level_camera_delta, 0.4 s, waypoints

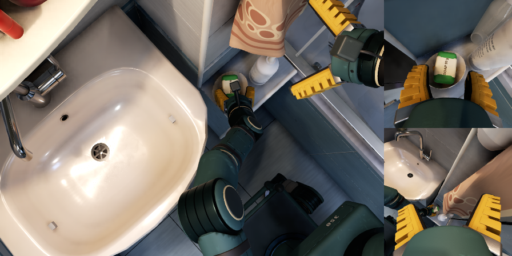R 162 530 170, -67 64 37, 11 -41 90, 87. L 129 1097 205, -5 75 66, 100 0 8, 63. Camera 1171, 0 100 9, 100 0 0

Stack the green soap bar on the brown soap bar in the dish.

R500499500 L523435450500500500520
